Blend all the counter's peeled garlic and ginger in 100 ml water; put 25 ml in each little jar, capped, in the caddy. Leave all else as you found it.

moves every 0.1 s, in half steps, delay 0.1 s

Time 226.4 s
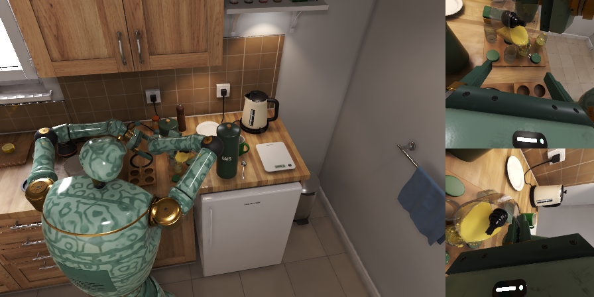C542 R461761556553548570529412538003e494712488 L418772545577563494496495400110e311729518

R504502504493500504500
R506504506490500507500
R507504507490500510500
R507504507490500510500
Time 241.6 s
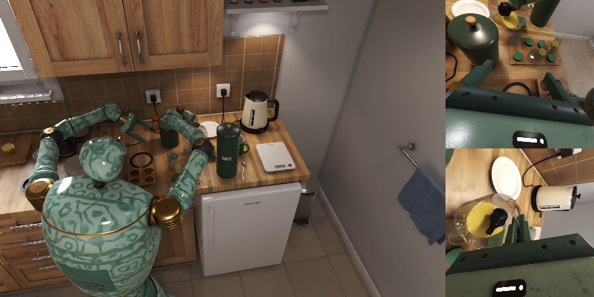C542 R475762588555561557543421544003e483723497 L408766569578563494495496400110e316730519

hold
hold
hold
hold
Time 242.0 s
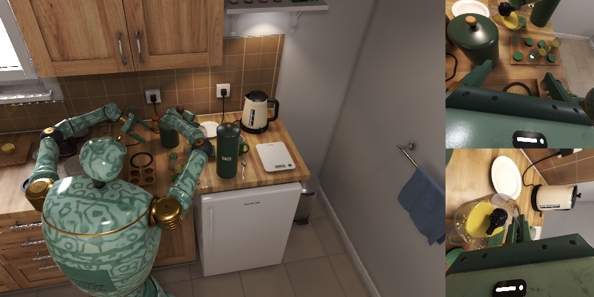C542 R475762588555561556543421543003e483723497 L408766569578563494495496400110e316730519

hold
hold
hold
hold
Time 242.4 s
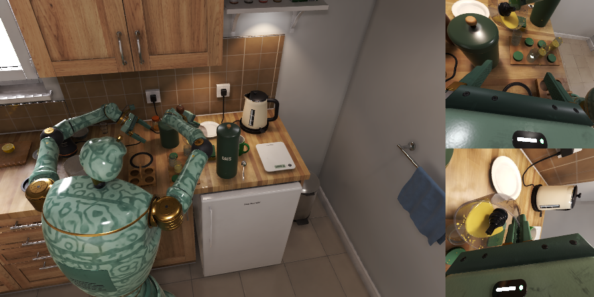C542 R475762588555561556543421543003e483723497 L408766569578563494495496400110e316730519

hold
hold
hold
hold
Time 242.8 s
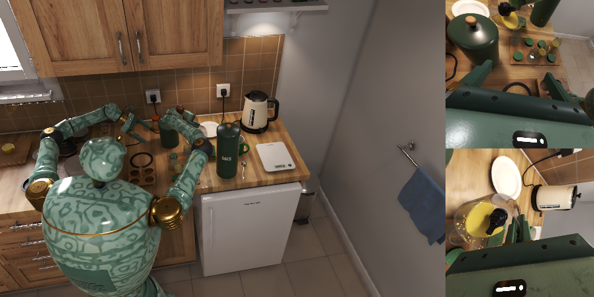C542 R475762588555561556543421543003e483723497 L408766569578563494495496400110e316730519

hold
hold
hold
hold
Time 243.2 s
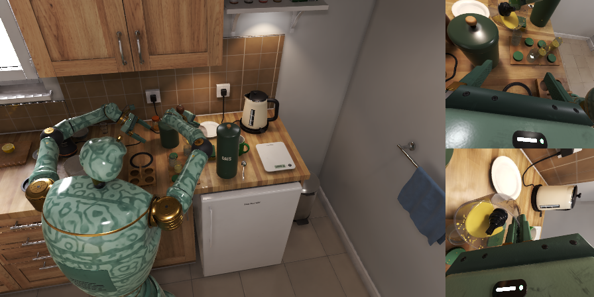C542 R475762588555561556543421543003e483723497 L408766569578563494495496400110e316730519

hold
hold
hold
hold
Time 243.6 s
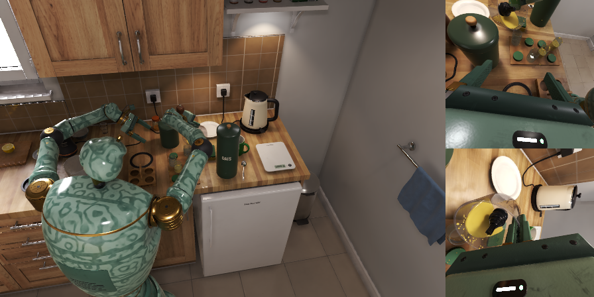C542 R475762588555561556543421543003e483723497 L408766569578563494495496400110e316730519

hold
hold
hold
hold
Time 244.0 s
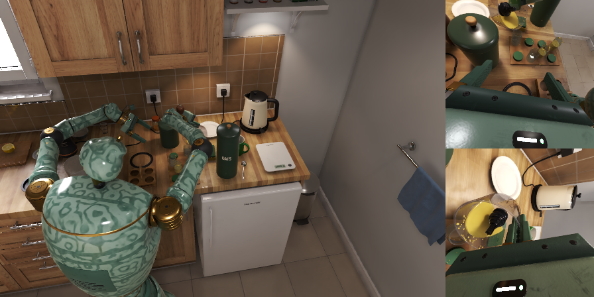C542 R475762588555561556543421543003e483723497 L408766569578563494495496400110e316730519

hold
hold
hold
hold
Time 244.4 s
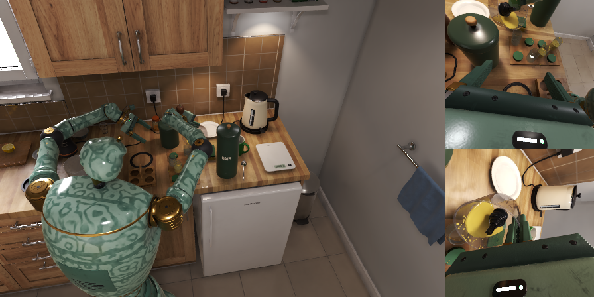C542 R475762588555561556543421543003e483723497 L408766569578563494495496400110e316730519

hold
hold
hold
hold
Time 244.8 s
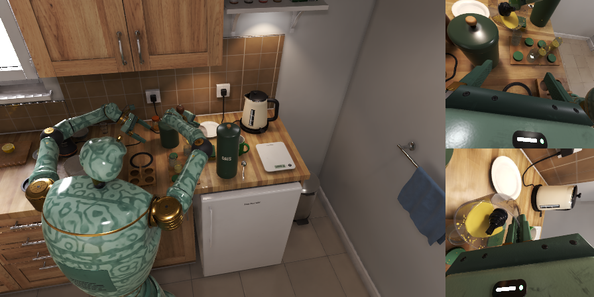C542 R475762588555561556543421543003e483723497 L408766569578563494495496400110e316730519

hold
hold
hold
hold
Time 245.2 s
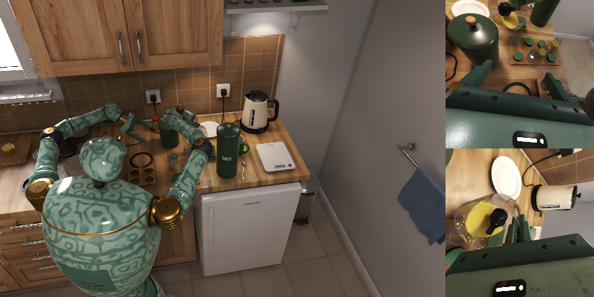C542 R475762588555561556543421543003e483723497 L408766569578563494495496400110e316730519

hold
R500498497
R500500497
R500500494503500497500
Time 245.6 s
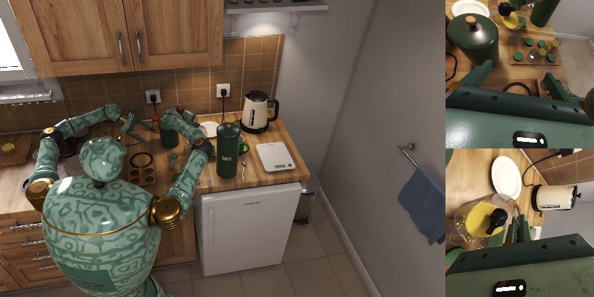C542 R475762588555561556543421543003e483723497 L408766569578563494495496400110e316730519

R499498493504500496500e503492497
R497496494506500494500
R496494493506500494500
R494494491507500493500
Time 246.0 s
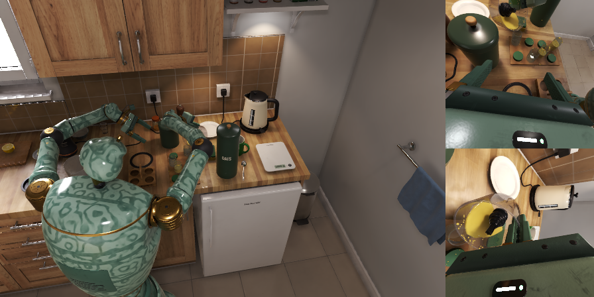C542 R474762587558557559540418541003e484722496 L408766569578563494495496400110e316730519

R494492491509500492500
R494492491509500492500
R493492493509500492500
R493492493507500493500
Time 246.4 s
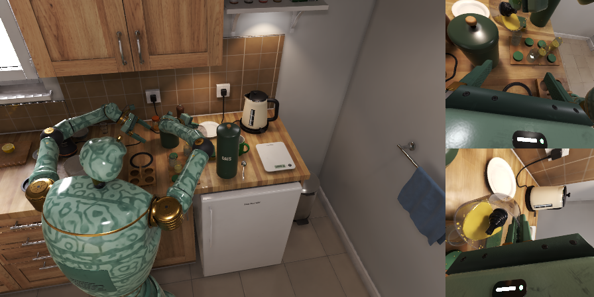C542 R473761586561550562535413536003e484721496 L408766569578563494495496400110e316730519

R493492493507500493500
R496494493506500494500
R496494493506500494500
R496494493506500494500
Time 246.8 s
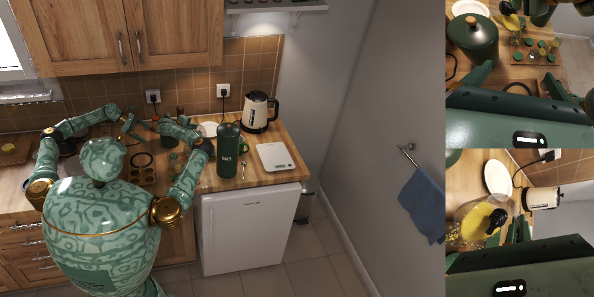C542 R472760585563544564531410532003e484721496 L408766569578563494495496400110e316730519

R494494494504500496500
R496496496503500497500
R497496497503500497500
hold
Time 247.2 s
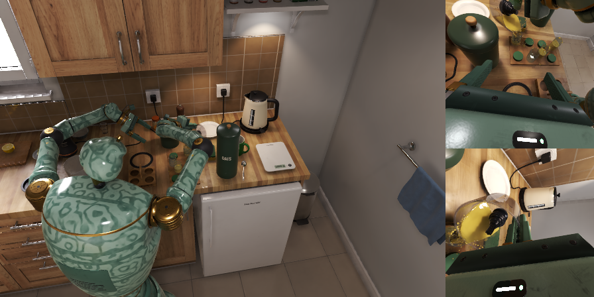C542 R472760584564541565529409529003e484721496 L408766569578563494495496400110e316730519

hold
hold
hold
R503498500497500503500
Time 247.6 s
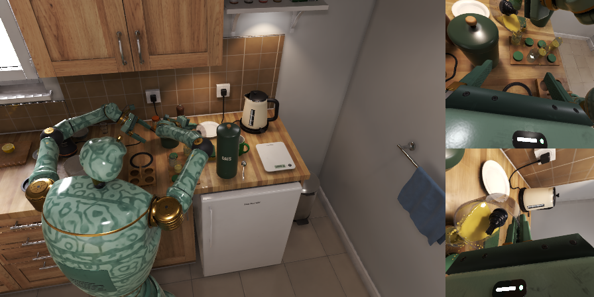C542 R472760584564541565529409529003e484721496 L408766569578563494495496400110e316730519

R506500503496500507500
R508504506493500510500
R508506506490500510500
R508506506490500510500
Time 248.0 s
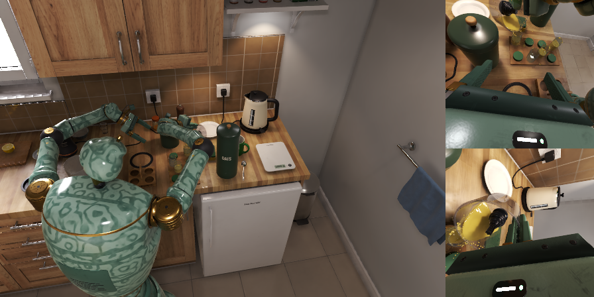C542 R473761586561548563534412534003e484721496 L408766569578563494495496400110e316730519

R506504506491500508500
R504502504493500507500
R503500503496500504500
hold
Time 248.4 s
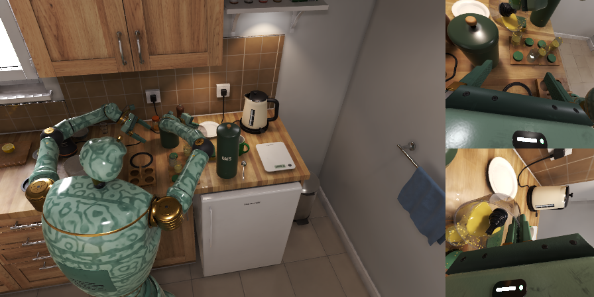C542 R474762587559555560539416539003e484722496 L408766569578563494495496400110e316730519

hold
hold
hold
hold
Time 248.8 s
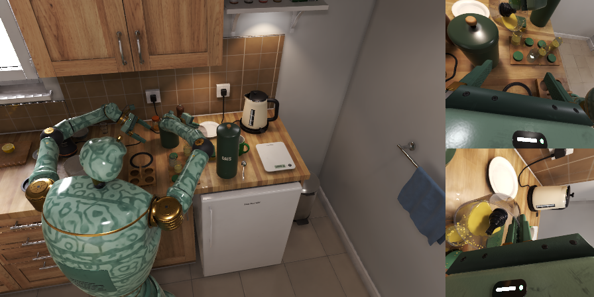C542 R474762587558555560539416539003e484722496 L408766569578563494495496400110e316730519

hold
hold
hold
hold
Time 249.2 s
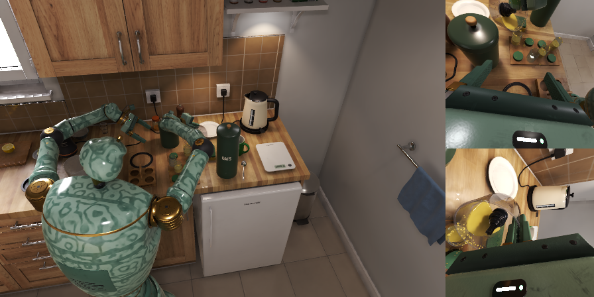C542 R474762587558555560539416539003e484722496 L408766569578563494495496400110e316730519

hold
hold
hold
hold
